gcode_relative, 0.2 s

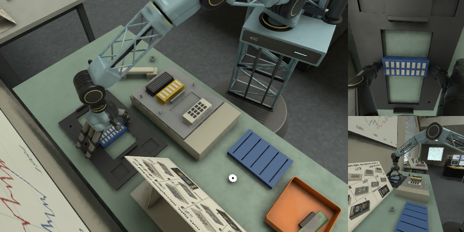R 826 -386 38, 0 0 -100, 96 -27 0, 131, tips 0 -79 176, 30 123 159, 0 76 178, -30 125 157. Base. Camera 1115 102 899, -46 -30 -84, -50 87 -3

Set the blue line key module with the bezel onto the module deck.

G91 G1 X0.3 Y0.0 Z-0.5 A0.0 B0.0 C0.0 S127.0
M100 (thumb) 0.0 3.9 0.0
M100 (middle) 0.0 -3.3 0.1
